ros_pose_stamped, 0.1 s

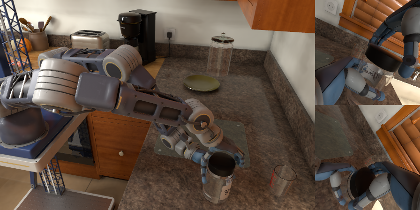R 875 -128 144, -1 0 -100, 93 36 -1, 81, tips 13 -14 101, 18 93 101, 3 94 103, -11 95 100. L 878 -133 76, 36 -90 -26, -93 -37 0, 78, tips 12 6 104, 17 -86 105, 3 -82 105, -11 -82 102. Camera 785 -691 674, -16 84 -52, 98 20 2
right_pose: {position: {x: 0.8749, y: -0.1282, z: 0.1440}, orientation: {x: -0.565, y: -0.825, z: 0.003, w: 0.002}}
right_gripper: {position: 0.0806}
right_thumb: {thumb_x: 0.0125, thumb_y: -0.0139, thumb_z: 0.1010}
right_index: {index_x: 0.0181, index_y: 0.0934, index_z: 0.1014}
right_middle: {middle_x: 0.0032, middle_y: 0.0936, middle_z: 0.1027}
right_ring: {ring_x: -0.0110, ring_y: 0.0946, ring_z: 0.0999}
left_pose: {position: {x: 0.8778, y: -0.1327, z: 0.0761}, orientation: {x: 0.657, y: -0.444, z: 0.506, w: 0.339}}
left_gripper: {position: 0.0776}
left_thumb: {thumb_x: 0.0122, thumb_y: 0.0063, thumb_z: 0.1036}
left_index: {index_x: 0.0174, index_y: -0.0860, index_z: 0.1050}
left_middle: {middle_x: 0.0034, middle_y: -0.0816, middle_z: 0.1053}
left_ring: {ring_x: -0.0107, ring_y: -0.0822, ring_z: 0.1024}

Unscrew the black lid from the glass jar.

right_pose: {position: {x: 0.8759, y: -0.1276, z: 0.1439}, orientation: {x: -0.691, y: -0.723, z: 0.003, w: 0.003}}
right_thumb: {thumb_x: 0.0124, thumb_y: -0.0142, thumb_z: 0.1007}
right_index: {index_x: 0.0181, index_y: 0.0932, index_z: 0.1015}
right_middle: {middle_x: 0.0032, middle_y: 0.0936, middle_z: 0.1026}
right_ring: {ring_x: -0.0102, ring_y: 0.0954, ring_z: 0.0993}
left_pose: {position: {x: 0.8785, y: -0.1311, z: 0.0758}, orientation: {x: 0.658, y: -0.444, z: 0.505, w: 0.339}}
left_gripper: {position: 0.0623}
left_thumb: {thumb_x: 0.0117, thumb_y: -0.0287, thumb_z: 0.1036}
left_index: {index_x: 0.0171, index_y: -0.0659, index_z: 0.1082}
left_middle: {middle_x: 0.0034, middle_y: -0.0664, middle_z: 0.1043}
left_ring: {ring_x: -0.0105, ring_y: -0.0748, ring_z: 0.1030}
